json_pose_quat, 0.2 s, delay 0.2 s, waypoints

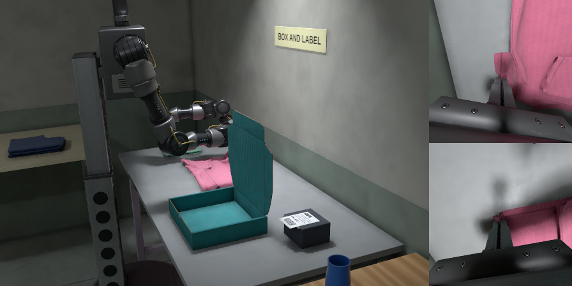R 509 -173 40, 8 -9 -99, -100 -4 -8, 3. L 538 127 89, 19 -13 -97, -96 18 -21, 3. Base. Camera 22 -1912 781, 19 93 -30, 98 -22 -4
{"right": {"position": [0.509, -0.173, 0.040], "rotation": [0.004, 0.717, -0.695, 0.061], "gripper": 0.003}, "left": {"position": [0.538, 0.127, 0.089], "rotation": [0.032, -0.632, 0.766, -0.110], "gripper": 0.003}, "base": [0.000, 0.000, 0.000]}

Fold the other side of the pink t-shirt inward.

{"right": {"position": [0.503, -0.173, 0.044], "rotation": [0.009, 0.717, -0.694, 0.057], "gripper": 0.001}, "left": {"position": [0.520, 0.129, 0.096], "rotation": [0.034, -0.651, 0.747, -0.129], "gripper": 0.000}}
